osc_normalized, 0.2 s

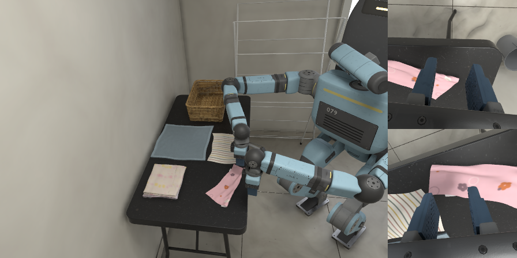R 607 -206 840, 0 0 -100, 79 61 0, 40. L 701 -29 862, 0 1 -100, 81 58 0, 41. Camera 1288 514 1783, -41 -69 -60, -82 57 -9

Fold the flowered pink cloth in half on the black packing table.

[0.123, 0.010, -0.084, 0.002, -0.003, -0.191, -0.26, 0.035, 0.179, -0.001, 0.003, -0.002, 0.097, 0.27]
